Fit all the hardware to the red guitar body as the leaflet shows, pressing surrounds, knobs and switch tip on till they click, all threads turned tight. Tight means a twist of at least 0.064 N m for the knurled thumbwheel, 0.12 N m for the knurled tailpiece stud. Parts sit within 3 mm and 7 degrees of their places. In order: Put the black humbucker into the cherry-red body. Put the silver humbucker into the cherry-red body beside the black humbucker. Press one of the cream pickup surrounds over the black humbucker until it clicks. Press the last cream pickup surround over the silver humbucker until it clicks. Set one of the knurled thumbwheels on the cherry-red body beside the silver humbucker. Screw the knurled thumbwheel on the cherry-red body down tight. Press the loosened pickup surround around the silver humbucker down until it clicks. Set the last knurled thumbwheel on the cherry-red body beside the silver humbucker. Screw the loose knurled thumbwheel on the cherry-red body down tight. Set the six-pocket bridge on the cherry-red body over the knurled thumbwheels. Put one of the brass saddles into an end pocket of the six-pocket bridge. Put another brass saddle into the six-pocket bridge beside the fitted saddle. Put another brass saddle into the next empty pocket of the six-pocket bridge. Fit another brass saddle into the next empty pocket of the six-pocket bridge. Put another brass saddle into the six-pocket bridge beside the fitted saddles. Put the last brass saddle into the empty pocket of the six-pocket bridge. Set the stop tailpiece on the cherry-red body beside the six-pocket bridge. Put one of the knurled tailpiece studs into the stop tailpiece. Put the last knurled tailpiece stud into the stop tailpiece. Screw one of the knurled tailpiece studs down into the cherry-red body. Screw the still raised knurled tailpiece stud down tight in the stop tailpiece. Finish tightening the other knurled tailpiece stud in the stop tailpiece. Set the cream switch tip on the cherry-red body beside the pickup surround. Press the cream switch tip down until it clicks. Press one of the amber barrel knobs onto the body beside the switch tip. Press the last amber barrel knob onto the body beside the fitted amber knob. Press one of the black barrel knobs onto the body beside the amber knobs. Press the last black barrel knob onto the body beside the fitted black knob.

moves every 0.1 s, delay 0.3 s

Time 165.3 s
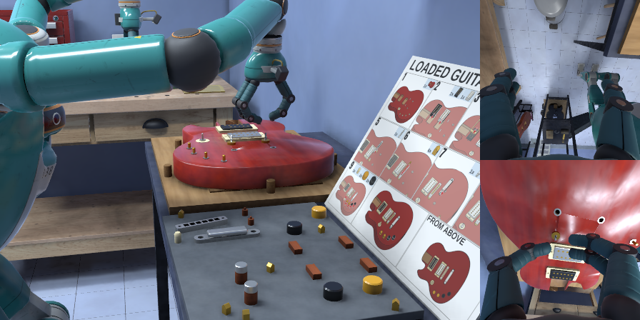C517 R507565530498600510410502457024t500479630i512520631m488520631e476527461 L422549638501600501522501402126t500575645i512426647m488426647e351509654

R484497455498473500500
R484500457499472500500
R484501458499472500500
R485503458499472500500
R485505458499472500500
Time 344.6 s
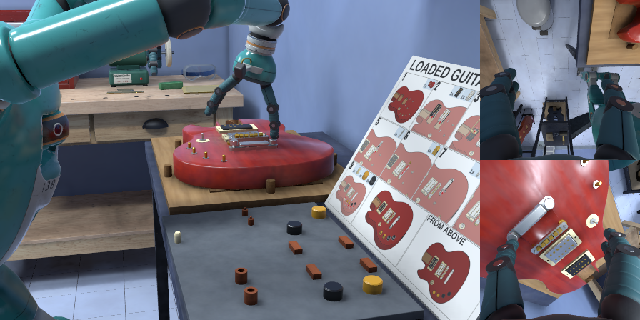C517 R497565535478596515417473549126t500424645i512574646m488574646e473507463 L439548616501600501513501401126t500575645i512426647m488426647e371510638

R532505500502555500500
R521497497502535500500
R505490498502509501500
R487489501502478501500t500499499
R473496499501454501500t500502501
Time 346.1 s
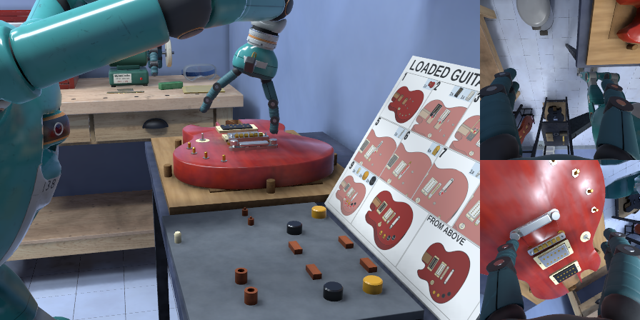C517 R495562527471596502404471505126t500425645i512574646m488574646e473508462 L440548616501600501513501401126t500575645i512426647m488426647e371509638

R524499477499441501500
R528500483499442501500
R531501489500442501500
R533500496500441501500
R533500504500441501500
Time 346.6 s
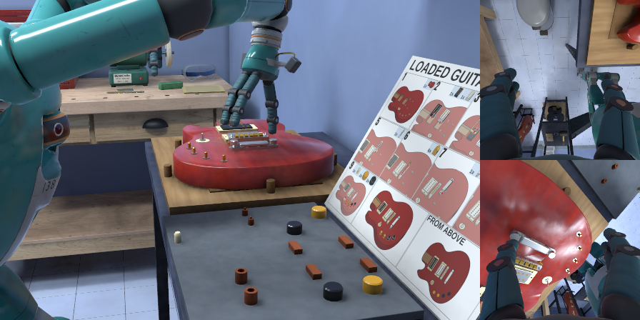C517 R502562510486596475452471417126t500425645i512574646m488574646e473508461 L440548616501600501513501401126t500575645i512426647m488426647e371510638

R532500511499442501500
R528500517499442500500
R524500523500442500500
R518501527500442501500
R512501531500441501500
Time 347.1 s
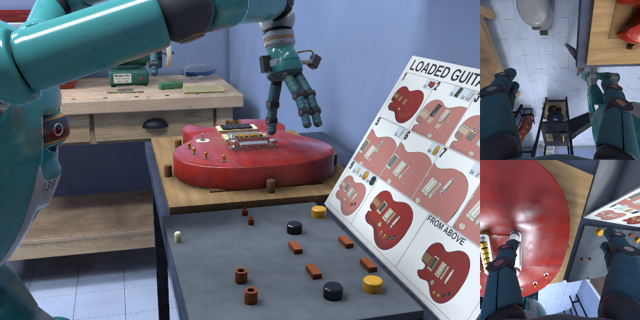C517 R521562510515596475551471419126t500425645i512574646m488574646e474509461 L440548616501600501513501401126t500575645i512426647m488426647e371510638

R505500534500441501500
R498501533500442501500
R491502532500442501500
R486501528500445501500
R488500517500465500500
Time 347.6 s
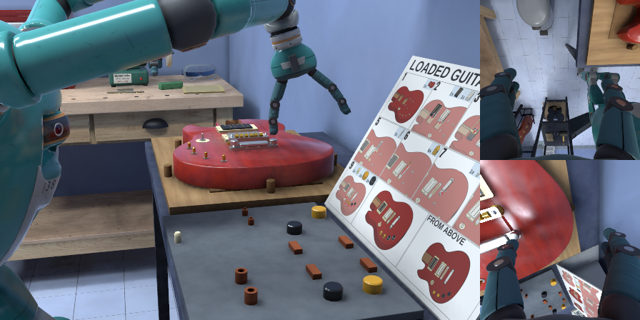C517 R529562526529596502595471508126t500425645i512574646m488574646e475512461 L440548616501600501513501401126t500575645i512426647m488426647e371510638

hold
hold
hold
R501510499
R502517498500504500500
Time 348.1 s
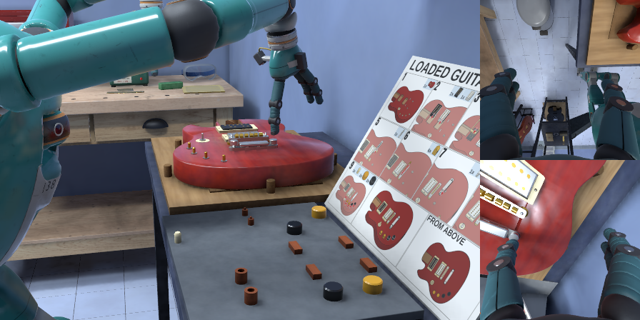C517 R524562538520596522564471571126t500425645i512574646m488574646e475516462 L440548616501600501513501401126t500575645i512426647m488426647e371510638

R509513488500524500500
R513509477500546499500
R512508469501557498500
R506508466501559498500
R499508466500559497500
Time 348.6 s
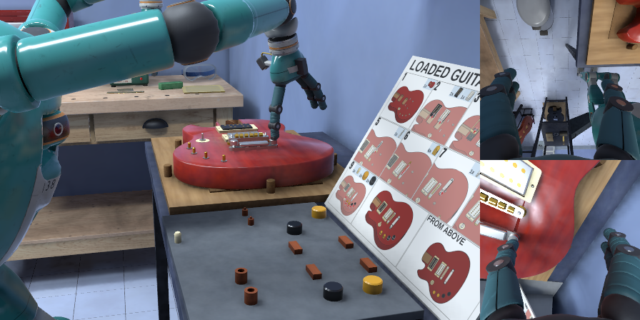C517 R526565535522596518574472560126t500426646i512574646m488574646e476517461 L440548616501600501513501401126t500575645i512426647m488426647e371510638

R491507468499559496500t500498499
R484507470499559496500t500497499
R478507475498559497500
R473507480498559497500e499496501
R469507487497559497500e498497501
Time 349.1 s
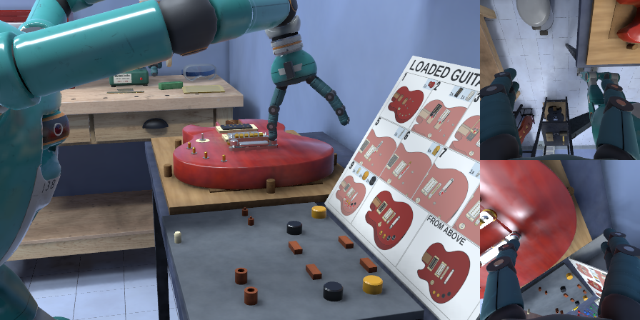C517 R528565517525596490589473463126t500426646i512574646m488574646e475513460 L440548616501600501513501401126t500575645i512426647m488426647e371510638

R467507494497559498500t500497499e499498506
R466507502497559499500t500497499e497495507
R467507509496559499500e497496510
R470508515497559500500t500496498e499500509
R474507522497559501500t500495498e498503508
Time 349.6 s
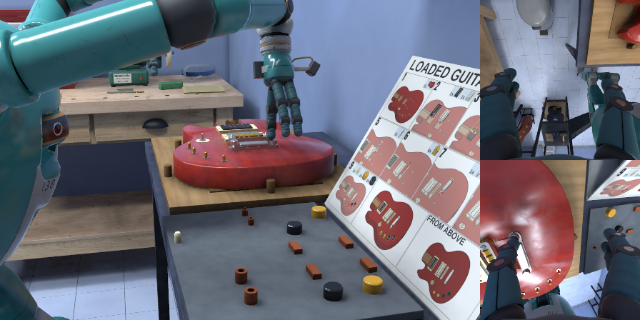C517 R512565507502597474508474404126t500426646i512574646m488574646e475511458 L439548616501600501513501401126t500575645i512426647m488426647e371510638

R479507527497559502500
R486507531498559502500t500494498
R493508533498559502500
R500508533499558502500
R508507532500558502500t500494497
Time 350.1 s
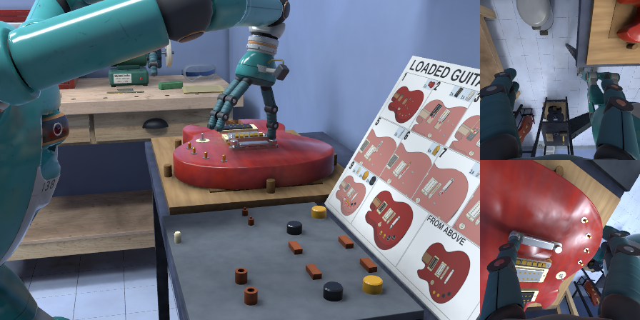C517 R496565517477596487418474449126t500427646i512574646m488574646e474508460 L439548616501600501513501401126t500575645i512426647m488426647e371510638

R515507530501559502500
R522507527501559502500e498497508
R528507521501559502500t500495498
R532506514502559501500
R534506507502559501500t500496498
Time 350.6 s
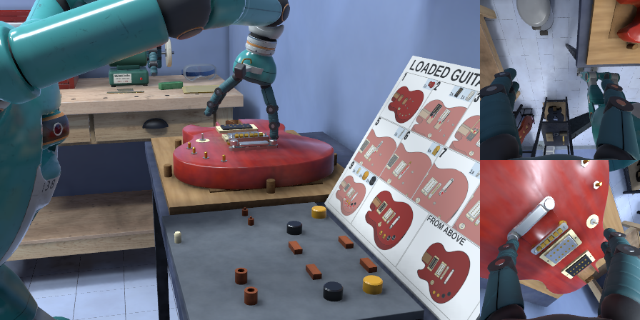C517 R497565535478596515417473549126t500425646i512574646m488574646e473507462 L439548616501600501513501401126t500575645i512426647m488426647e371510638

R533504500503555501500
R521497497502535500500
R505489497502509500500
R488488501502479501500t500501500
R474495500501455501500t500503501
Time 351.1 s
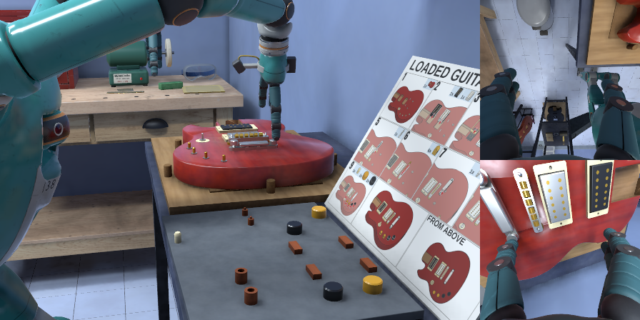C517 R513565543502596528503472596126t500424645i512574646m488574646e470502466 L440549616501600501513501401126t500575645i512426647m488426647e371510638

R468500495500444501500t500504502
R469500487500441501500
R472501481499441501500
R477501476499442501500
R483500472499442502500
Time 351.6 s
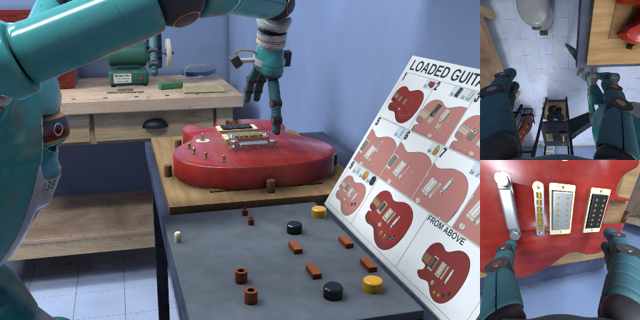C517 R506562541489596527461471587126t500423645i512574646m488574646e471504464 L440548616501600501513501401126t500575645i512426647m488426647e371510638

R491499468499442502500e500502499
R498500467500442501500
R505500467500441501500
R511500469499441501500
R518500472499442501500
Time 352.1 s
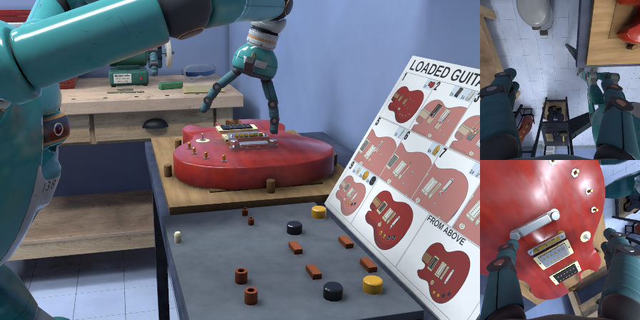C517 R495562527471596502404471506126t500425646i512574646m488574646e473507463 L440548616501600501513501401126t500575645i512426647m488426647e371510638

R524500477499442501500
R528500483499442501500
R531499490499442501500
R533500496500442501500e500498499
R533501504500441501500e499496500
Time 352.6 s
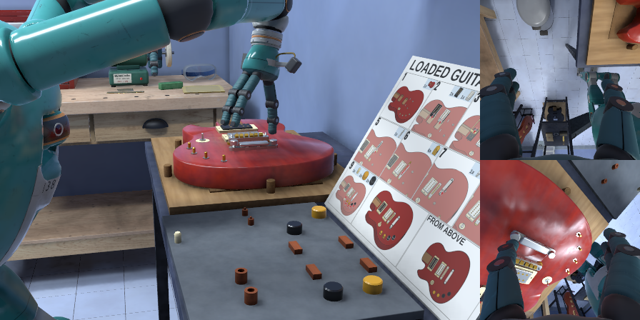C517 R503562510485596475451471418126t500425646i512574646m488574646e473508461 L440548616501600501513501401126t500575645i512426647m488426647e371510638

R532500511500441501500e500500500
R528500517500442500500
R523500522500442500500
R519501528500441501500
R512501532499441501500
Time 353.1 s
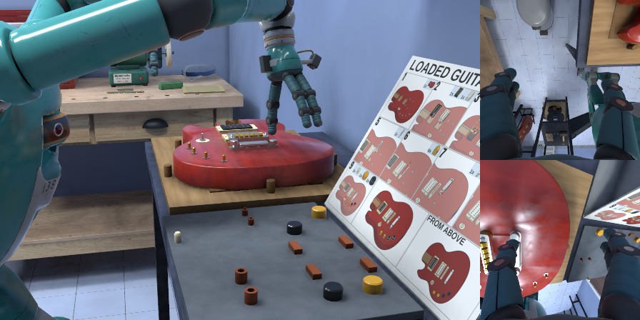C517 R521562510515596476551471419126t500425646i512574646m488574646e473508461 L440549616501600501513501401126t500575645i512426647m488426647e371510638

R505501533500442501500
R498501533500442501500
R490501532500442500500
R485500528500446500500
R489500516500466500500
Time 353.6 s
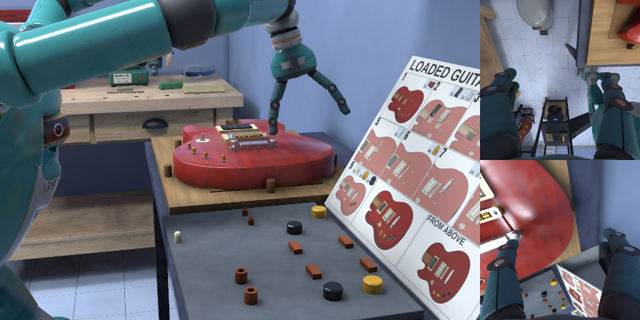C517 R529562526528596502595471508126t500425646i512574646m488574646e474512461 L440548616501600501513501401126t500575645i512426647m488426647e371510638

R496501505500488501500
hold
R500500500500500500500
R500502500
R500510499
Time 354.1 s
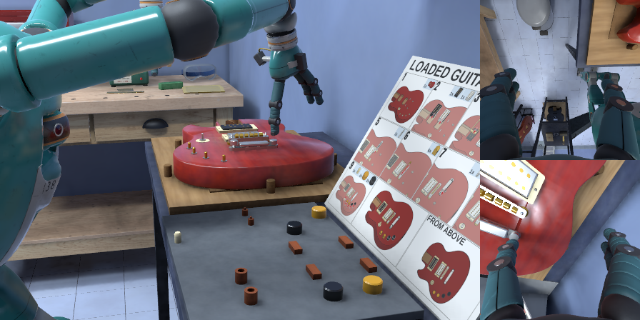C517 R524562537520596521565471571126t500425646i512574646m488574646e475516462 L440548616501600501513501401126t500575645i512426647m488426647e371510638

R502517498500504500500
R509513488500524500500
R513509476500546499500
R512508469501557498500
R506508466501559498500
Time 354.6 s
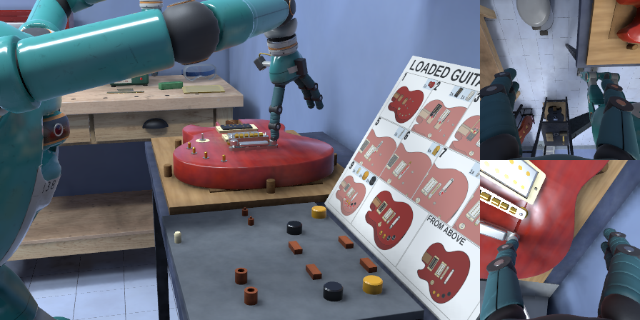C517 R525565537520596521566471569126t500424645i512574646m488574646e476517461 L440548616501600501513501401126t500575645i512426647m488426647e371510638

R499508466500559497500t500498499
R491507467499559496500
R484507470499559496500t500498499
R478508474499559497500
R473508480498559498500t500497499
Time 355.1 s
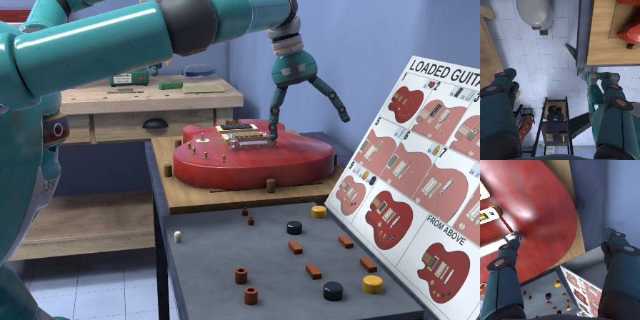C517 R529565521526596496595473484126t500426646i512574646m488574646e475513460 L440549616501600501513501401126t500575645i512426647m488426647e371510638

R469507487497559498500
R467507494496559498500
R466507501496559499500e497494508 Le500499500
R467507509497559499500e496492509
R470507515497559500500e498498508
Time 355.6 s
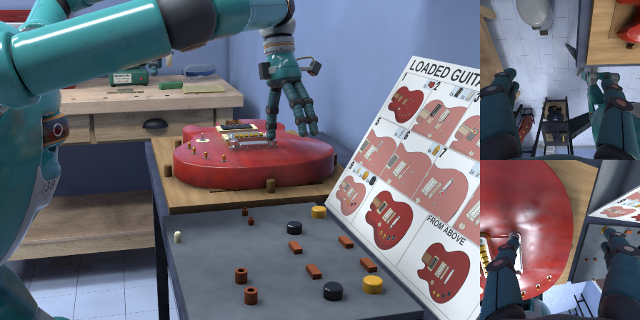C517 R516566508508597475529474408126t500426646i512574646m488574646e475512458 L440548616501600501513501401126t500575645i512426647m488426647e371510638

R474507521497559501500t500496499e499502510
R479507527497559501500
R485508531498559501500t500495498
R492508533499559502500
R500507534499559503500
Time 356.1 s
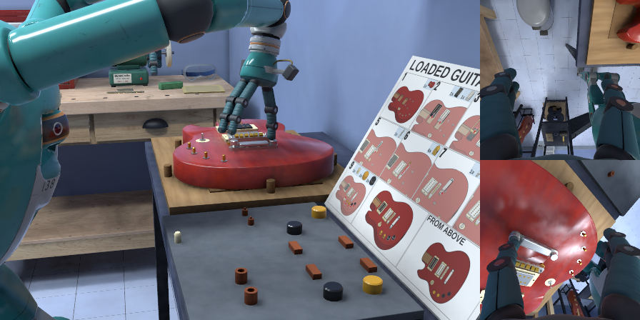C517 R499566513481596482432474432126t500426646i512574646m488574646e474508460 L439548616501600501513501401126t500575645i512426647m488426647e371509638

R508507533500559503500t500495497
R515507530500559502500t500495498
R522507526501559502500
R527506520502559502500
R531506514502559501500e497492504
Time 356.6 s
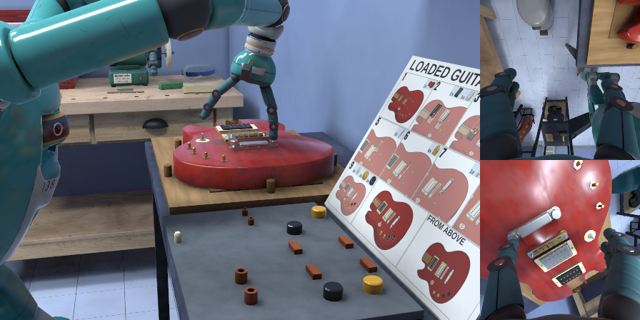C517 R495566532475596509408473530126t500425646i512574646m488574646e473508462 L439548616501600501513501401126t500575645i512426647m488426647e371510638

R534506507502559501500
R532506501502555501500
R521506497502535501500t500497498
R508505498502514500500
Rt500499499
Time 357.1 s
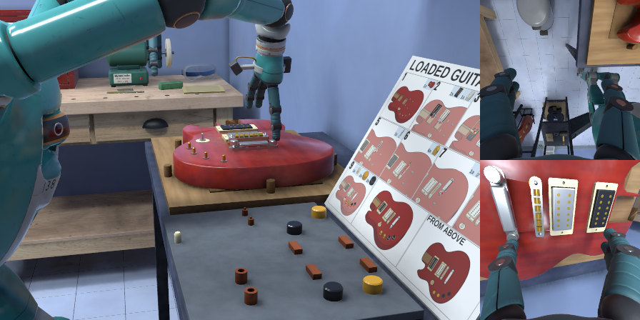C517 R510566543497596527484472595126t500424645i512574646m488574646e470503466 L440548616501600501513501401126t500575645i512426647m488426647e371510638

hold
hold
R500499499t500500501
R500494499
R500490500t500501500
R499489501501498500500t500502500
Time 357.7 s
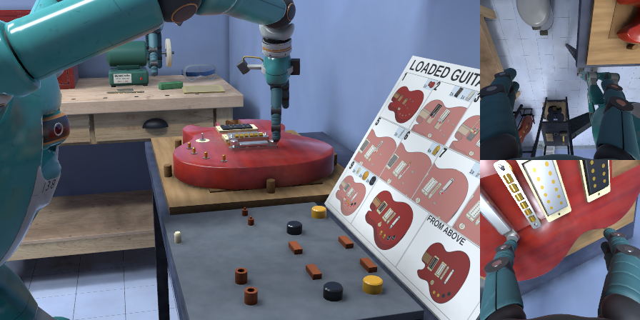C517 R516566542505596528514472595126t500423644i512574646m488574646e470502466 L440548616501600501513501401126t500575645i512426647m488426647e371510638

R492493501501489500500
R484499501500477501500
R474501498500463501500
R467501494500452501500
R465500488500447501500
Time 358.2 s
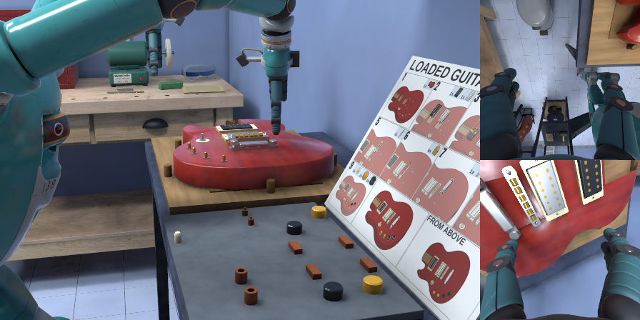C517 R514562542503596529508471595126t500425645i512574646m488574646e469500465 L440548616501600501513501401126t500575645i512426647m488426647e371510638

R467501483499446501500
R471501478499446501500
R476500474499447502500
R482499471499447502500
R488500469500447501500
